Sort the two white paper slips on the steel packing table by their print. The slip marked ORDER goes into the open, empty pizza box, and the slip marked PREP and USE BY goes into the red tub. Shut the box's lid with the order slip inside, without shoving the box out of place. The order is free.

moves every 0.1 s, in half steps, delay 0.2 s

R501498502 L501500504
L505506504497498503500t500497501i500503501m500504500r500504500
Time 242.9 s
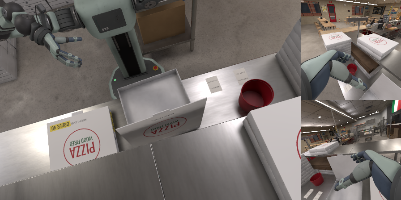C567 R416663364589544508514490402081t513490603i518589604m503590605r489590602e315679409 L519637386497566425401490495081t513510603i518411604m503411605r489410602e461647454

L510516503496496507500t500495501m500502500r500505500
L518534501492494514500t500481504i500511503m500506501e481504495
L529552502485490523500t500499500i500502500m500502500r500501500
L537570502481486530500t500491501i500504501m500503500
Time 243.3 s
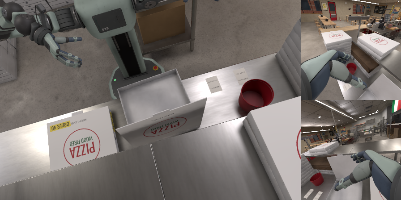C567 R416663364589544508514490401081t513490603i518589604m503590605r489590602e315679409 L520638386497565424401487493081t513508604i518413605m503413605r490413602e460647453

L546586500479480536500t501482500i500508501m500505500
L548596499481478538500t500504499i500498500m500500499r500501500e493504494
L546602500483476537500i500496499m500499500e499502496
L543602504486474535500e506506479
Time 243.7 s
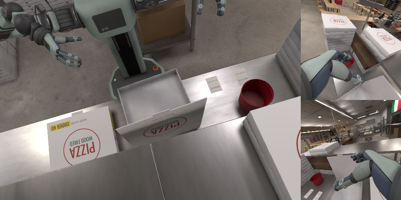C567 R416663364589544508514490401081t513490603i518589604m503590605r489590602e315679409 L529655386492551414409462485059t513491607i518422607m503418606r490414602e455649450

L539604503490472535500
L535604502495470534500
L530604502498470530500
L526604505500472529500
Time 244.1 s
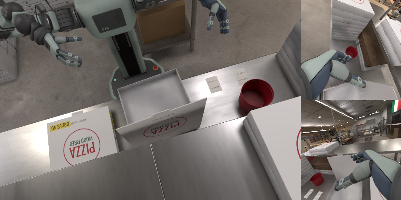C567 R416663364589544508514490401081t513490603i518589604m503590605r489590602e315679409 L538677385497541409426438474076t512505605i518418606m503416605r490415602e456650447

L523604508503472528500
L518606509505472526500
L514606510507472525500
L509604511510472524500
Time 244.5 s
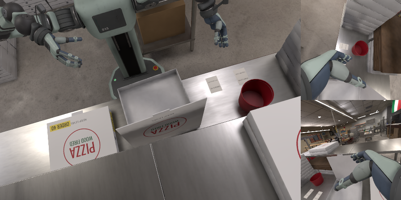C567 R416663364589544508514490401081t513490603i518589604m503590605r489590602e315679409 L543700386508542409448424461076t512505605i518418606m503416605r490415602e460652441

L506604514514472523500
L504604516516472523500
L501604519519472522500e532524469
L496604520522474519500e535520479
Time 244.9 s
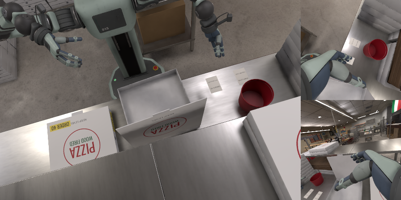C567 R416663364589544508514490401081t513490603i518589604m503590605r489590602e315679409 L545720388517549415469421448076t512506605i518418606m503416605r490415602e465657434

L493604519524476517500e538522475
L493600517526476518500e541528472
L491600516529476516500e544536469
L490590514527480514500
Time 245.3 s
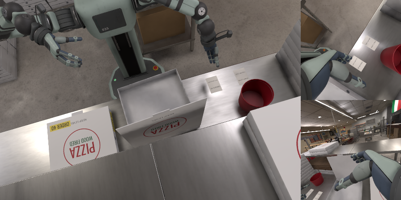C567 R416663364589544508514490401081t513490603i518589604m503590605r489590602e315679409 L545746392524567430495429430076t512506605i518418606m503416605r490415602e473661429

L490576512526484511500e537538473
L493556510521488508500e534528483
L496538507513492506500e526518491
L496520505508496502500e516512494
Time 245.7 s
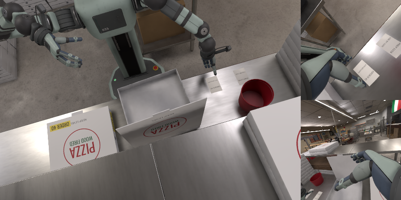C567 R416663364589544508514490401081t513490603i518589604m503590605r489590602e315679409 L543766395525582448513444418076t512506605i518417606m503416605r490415602e481669422

Le505506495
R499500504
hold
hold
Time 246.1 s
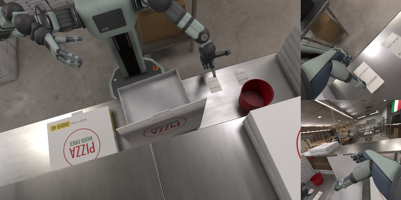C567 R416663364589544508514490401081t513490603i518589604m503590605r489590602e315679409 L543770396525585453516449416077t512506605i518417606m503416605r490415602e485671421

hold
hold
L501498504
hold
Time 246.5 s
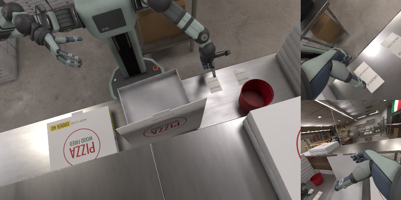C567 R416663364589544508514490401081t513490603i518589604m503590605r489590602e315679409 L543770396525585453516449416077t512506605i518417606m503416605r490415602e485671421

hold
L499500502
L501510502
L501524502e518512497
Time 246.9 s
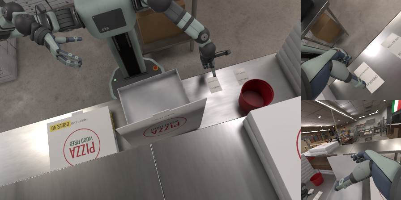C567 R416663364589544508514490401081t513490603i518589604m503590605r489590602e315679409 L543769396525585453516448416077t512506605i518417606m503416605r490415602e485671421

L502542501e530518498
L504556501501500502500e539526494
L503558503e532532488
L503554503e523536484
